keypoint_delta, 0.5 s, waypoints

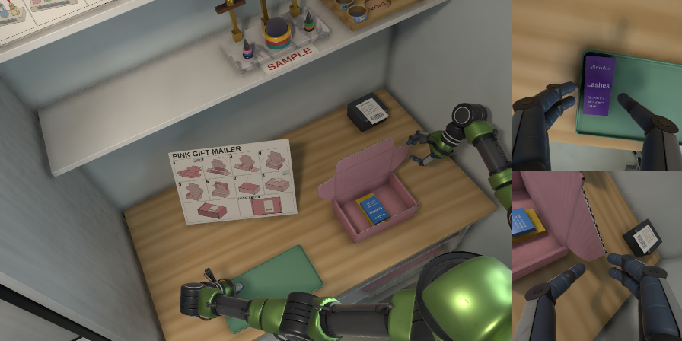R 365 1242 861, -53 74 42, 8 -44 89, 32, tips 0 -25 145, 12 24 147, -12 24 146. L -291 1359 416, -8 99 14, 87 0 48, 60, tips 0 39 146, 12 -38 147, -12 -39 147. Base. Camera 1411, -12 83 55, 99 14 0

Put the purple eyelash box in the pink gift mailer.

R500500500499502496500498504t500500500i500500499m500499500 L508524503501500501502501500t500500500i500500501m500500501 B500500500
